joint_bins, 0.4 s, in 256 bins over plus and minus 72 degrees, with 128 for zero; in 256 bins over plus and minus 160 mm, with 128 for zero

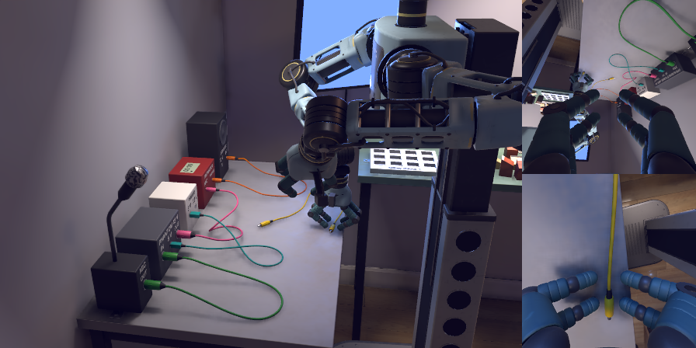R joints 65 19 -125 120 45 -71 -50, 196 -44 -8, 0 -1 -100, -97 22 0, 24, tips 19 -20 109, 19 20 108, -19 20 108, -19 -20 108. L joints 83 128 -87 136 132 -71 -166, 270 315 294, 17 -65 -74, 97 25 0, 25, tips 19 21 131, 19 -20 131, -19 -20 131, -19 21 131. Torso joints 753. Base. Camera 240 1222 717, 11 -91 -41, -99 -11 -2

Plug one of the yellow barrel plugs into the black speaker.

128 128 128 127 128 128 128 25 128 135 129 128 122 128 128 122 129 128 133 129 128 128 128 128 128 128 128 59 128 128 128 128 128 128 128 128 128 128 128 128 128 128 128 128
